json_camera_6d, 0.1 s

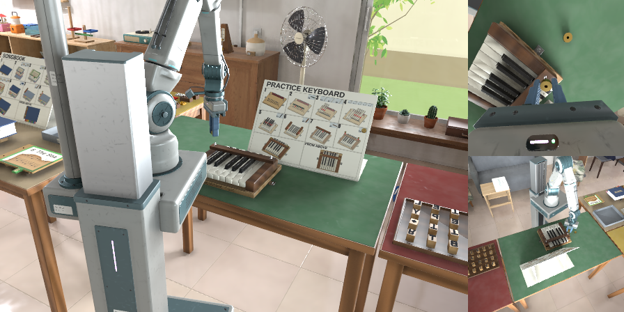R -72 -89 1425, -3 91 42, -34 -41 85, 23. Base. Camera 1431, 2 -90 -43
{"arm": {"position": [-0.072, -0.089, 1.425], "rotation": [-0.940, 0.120, -0.319, -0.340, -0.406, 0.848], "gripper": 0.023}, "base": [0.000, 0.000, 0.000]}

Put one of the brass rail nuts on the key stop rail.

{"arm": {"position": [-0.072, -0.088, 1.426], "rotation": [-0.941, 0.123, -0.315, -0.338, -0.407, 0.849], "gripper": 0.000}, "base": [0.000, 0.000, 0.000]}
